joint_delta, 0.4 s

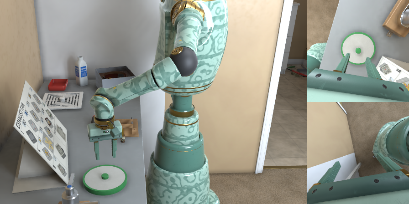R joints -49 1 -2 123 134 108 151, 12 -276 799, -29 -20 -94, -1 98 -21, 110. L joints 30 76 -56 87 97 -73 -46, 352 522 901, 1 0 -100, 97 24 1, 47. Torso joints 450. Base. Camera 269 1568 1579, -7 -91 -41, -100 7 2

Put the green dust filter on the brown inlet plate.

L492484497480486516490500 B500500500
